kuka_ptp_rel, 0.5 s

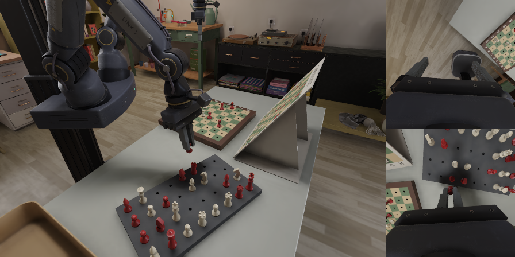R joints 11 30 -17 101 -21 33 27, 463 -412 113, 14 -11 -98, -60 -80 0, 11. L joints 1 24 -3 79 -19 76 0, 504 308 289, 0 0 -100, 0 -100 0, 110. Torso joints 507. Base. Camera 492 -877 468, -3 84 -55, 100 2 -2

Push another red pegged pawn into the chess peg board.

R: PTP_REL {A1 -18.10, A2 6.32, A3 -3.55, A4 2.55, A5 -2.36, A6 -1.45, A7 18.97}
R: GRIP(0.2)
L: PTP_REL {A1 0.01, A2 -0.04, A3 0.00, A4 0.05, A5 0.00, A6 -0.02, A7 0.00}
